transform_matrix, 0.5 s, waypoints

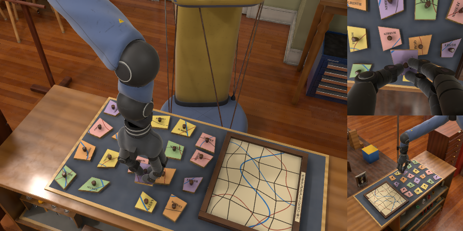R 837 -267 886, 0 0 -100, 31 95 0, 3, tips 0 -13 176, 15 14 178, -15 10 177. Base. Camera 1330 -194 1646, -68 1 -74, 1 100 0
matrix: -0.951 0.308 -0.002 0.837 0.308 0.951 0.004 -0.267 0.003 0.003 -1.000 0.886; gripper: 0.003; thumb: 0.000 -0.013 0.176; index: 0.015 0.014 0.178; middle: -0.015 0.010 0.177
base: 0.000 0.000 0.000

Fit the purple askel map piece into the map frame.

matrix: -0.931 0.364 -0.002 0.816 0.364 0.931 0.003 -0.110 0.003 0.002 -1.000 0.886; gripper: 0.000; thumb: 0.000 -0.010 0.175; index: 0.015 0.009 0.176; middle: -0.015 0.009 0.177
